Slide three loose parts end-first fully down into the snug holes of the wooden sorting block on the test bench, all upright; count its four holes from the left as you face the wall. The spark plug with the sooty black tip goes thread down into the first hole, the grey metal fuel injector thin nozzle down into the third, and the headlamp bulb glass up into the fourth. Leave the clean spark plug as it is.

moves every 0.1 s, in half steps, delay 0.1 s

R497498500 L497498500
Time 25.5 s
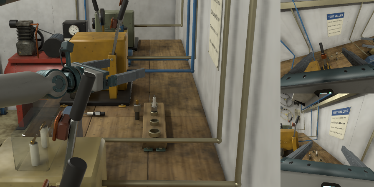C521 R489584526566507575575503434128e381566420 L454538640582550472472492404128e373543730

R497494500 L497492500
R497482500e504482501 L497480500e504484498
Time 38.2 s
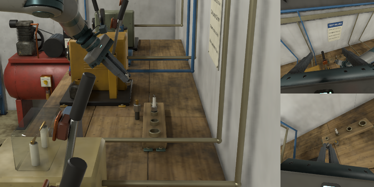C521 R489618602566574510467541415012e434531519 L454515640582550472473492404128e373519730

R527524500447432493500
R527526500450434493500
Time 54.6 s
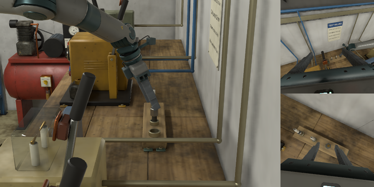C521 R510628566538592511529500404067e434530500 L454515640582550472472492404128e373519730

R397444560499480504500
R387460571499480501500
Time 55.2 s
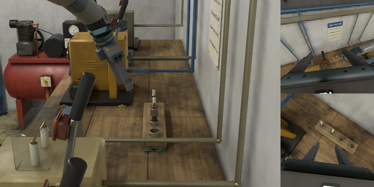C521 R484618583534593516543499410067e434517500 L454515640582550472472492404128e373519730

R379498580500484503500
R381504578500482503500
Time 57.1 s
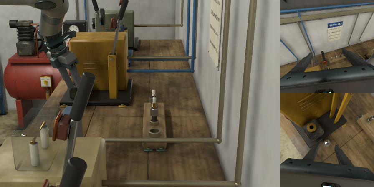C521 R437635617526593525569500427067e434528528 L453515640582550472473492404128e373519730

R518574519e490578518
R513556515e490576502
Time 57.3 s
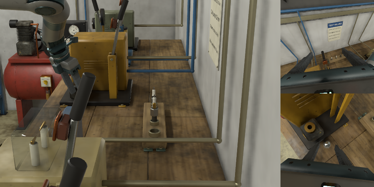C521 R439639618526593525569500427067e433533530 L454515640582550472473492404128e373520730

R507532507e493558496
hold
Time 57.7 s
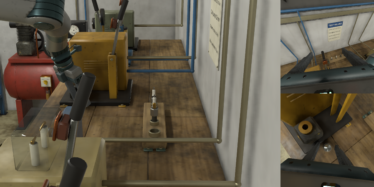C521 R441648620526593526569501427067e432542530 L454515640582550472473492404128e373519730

hold
R497498497500500500462
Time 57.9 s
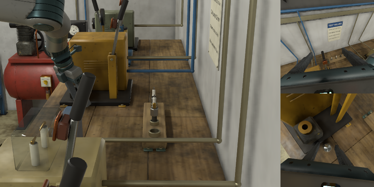C521 R441648620526593526569501427067e432543530 L454515640582550472472492404128e373519730

hold
R497498497
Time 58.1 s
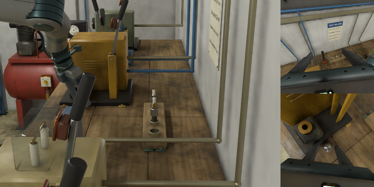C521 R441649621526593526569501427058e432543530 L454515640582550472472492404128e373519730

hold
R500496497
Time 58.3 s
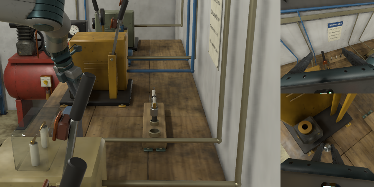C521 R441649620526593526569501427033e432543530 L454515640582550472473492404128e373519730

R502480491500500500494
R512460481500502500500
R529440459500506500500
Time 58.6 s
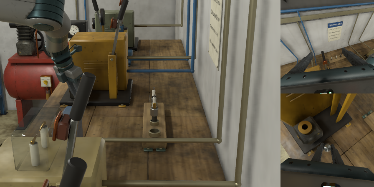C521 R441648620526593526569501428033e432542530 L454515640582550472473492404128e373519730

R545428435500512500500
R561428415499518501500
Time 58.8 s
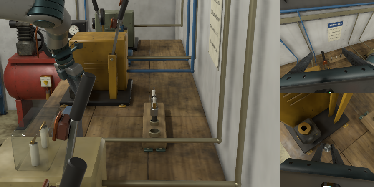C521 R443644618527593526568501427032e433539527 L454515641582550472472492404128e373519730

R570434404499522501500
R578446396499522501500
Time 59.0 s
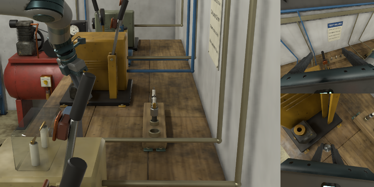C521 R448638612528593524565501424032e434534521 L454515640582550472472492404128e373519730

R581454393499522501500
R585462391500522500500
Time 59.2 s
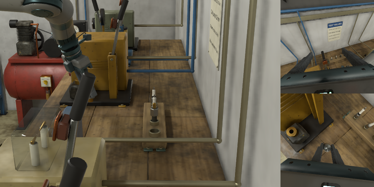C521 R454634604529593522560501420032e435530514 L454515640582550472472492404128e373519730

R586470389500522500500
R589474389500520500500
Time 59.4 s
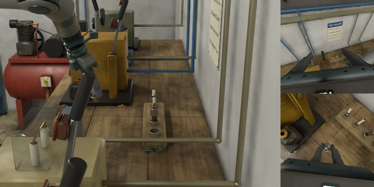C521 R461630595530593520555501416032e435527507 L454515640582550472472492404128e373519730

R588478388500520500500
R589482389500520500500
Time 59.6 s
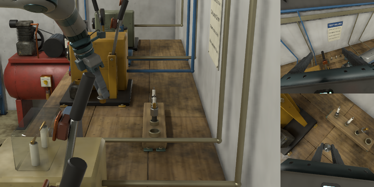C521 R466629589530593519551501414032e434525500 L454515640582550472472492404128e373520730

R591488391499520499500
R592492392499520499500e490498451
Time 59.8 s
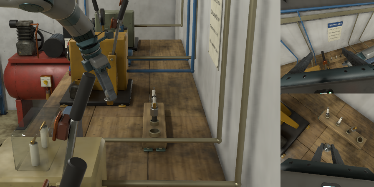C521 R476627578531593517545501411032e434524494 L454515640582550472472492404128e373520730

R595496392499520499500e489500455
R597502393500522497500e493508464
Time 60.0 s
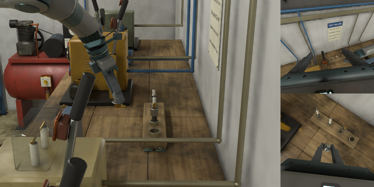C521 R481627571532593515542501409032e433524489 L454515640582550472472492404128e373519730

R598510397500524497500e493520475
R600522404500526497500e495536488
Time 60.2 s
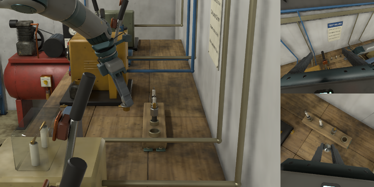C521 R491627561533593513535501406032e432524486 L454515640582550472473492404128e373519730

R599532414500526497500e499548504
R586536435500522497500e501550517
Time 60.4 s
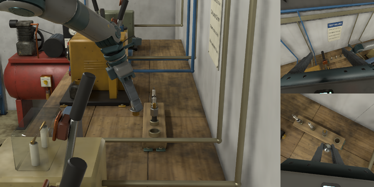C521 R497627555534593511530501405032e432526484 L454515640582550472473492404128e373519730

R566534457500516497500e504544528
R539524478500510497500
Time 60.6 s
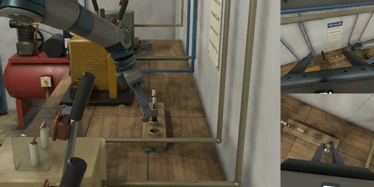C521 R507631547535593508522501402032e432530485 L454515640582550472473492404128e373519730

hold
hold
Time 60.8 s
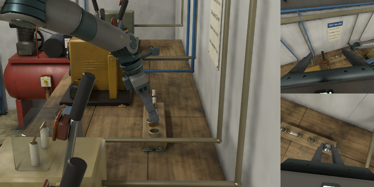C521 R511634545536593507518501402032e432532487 L454515640582550472473492404128e373519730

R500498497501500499500
hold
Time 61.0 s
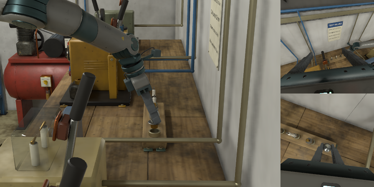C521 R512634544536593507517500402032e432533487 L454515640582550472473492404128e373519730

hold
hold
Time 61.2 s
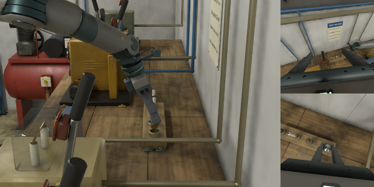C521 R512634544537593507517500402032e432533487 L453515640582550472473492404128e373519730

hold
hold
R499504499
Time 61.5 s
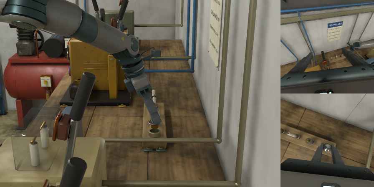C521 R513634544537593507518501402032e432533487 L454515640582550472473492404128e373519730

R499508499
R499512499
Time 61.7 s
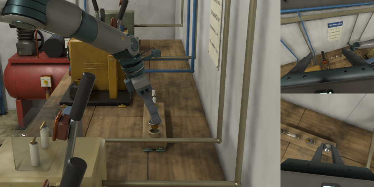C521 R513635544537593507518501402032e432533487 L454515640582550472473492404128e373519730

R499510499
R499512499
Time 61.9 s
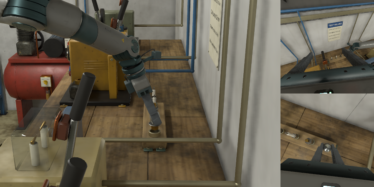C521 R513636544536593507517501402032e432534487 L454515640582550472473492404128e373519730

R496512499
R496516499
